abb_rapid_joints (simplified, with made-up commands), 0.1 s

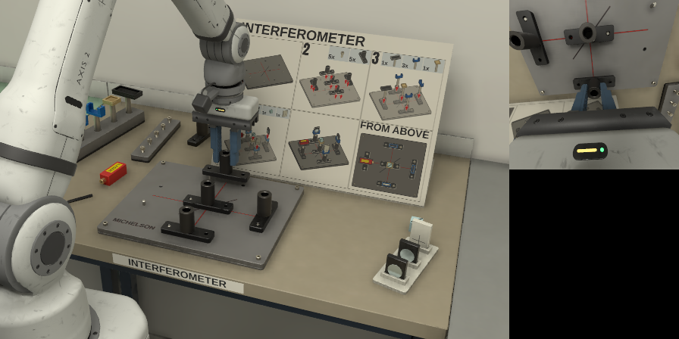R joints 13 29 109 0 42 -8, 554 -110 68, 1 0 -100, 8 100 0, 23. Torso joints 491. Base. Camera -489 -426 670, 84 21 -50, 25 -97 1
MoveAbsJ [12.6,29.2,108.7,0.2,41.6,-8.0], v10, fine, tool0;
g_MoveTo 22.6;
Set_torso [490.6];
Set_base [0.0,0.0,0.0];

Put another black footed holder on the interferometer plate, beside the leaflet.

MoveAbsJ [12.6,29.7,109.0,0.2,41.0,-8.0], v30, fine, tool0;
g_MoveTo 14.5;
Set_base [0.1,0.0,0.0];
